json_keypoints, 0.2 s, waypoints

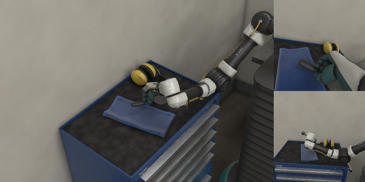R 488 -494 75, 17 -25 -95, -52 -84 13, 11, tips 16 31 124, 24 58 125, 5 57 125, -10 42 56, -22 42 51. Camera 1524 428 1345, -55 -52 -66, -65 75 -5
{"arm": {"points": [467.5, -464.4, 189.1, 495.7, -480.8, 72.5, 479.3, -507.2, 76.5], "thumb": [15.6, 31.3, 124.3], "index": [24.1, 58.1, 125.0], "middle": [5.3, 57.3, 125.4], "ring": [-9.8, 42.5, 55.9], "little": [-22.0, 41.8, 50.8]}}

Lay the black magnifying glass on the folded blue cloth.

{"arm": {"points": [504.0, -474.6, 179.2, 527.3, -498.5, 63.5, 514.9, -514.3, 66.0], "thumb": [17.4, 52.9, 116.6], "index": [22.2, 49.0, 121.8], "middle": [5.5, 46.9, 120.1], "ring": [-9.9, 42.7, 55.8], "little": [-21.4, 41.2, 51.3]}}
